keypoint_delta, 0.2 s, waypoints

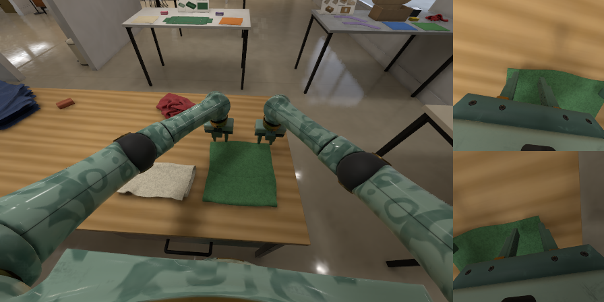R 168 542 463, 1 99 15, 100 0 -9, 40. L -26 541 478, 2 99 16, 99 -1 -10, 40. Base. Camera 1422, 0 80 60, 100 0 0

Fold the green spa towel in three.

R499501499 L500500500
